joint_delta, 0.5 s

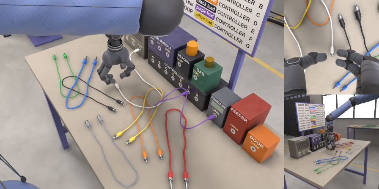R joints 84 42 -113 103 -59 -10 -7, 713 -227 56, 5 8 -100, -91 42 -1, 25, tips 0 -25 159, 15 23 160, -15 23 160. Torso joints 855. Base. Camera 93 -925 874, 53 47 -70, 66 -75 0

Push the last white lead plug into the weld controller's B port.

R489497491489515497467501t500499500i500500500m500500500 B500500500
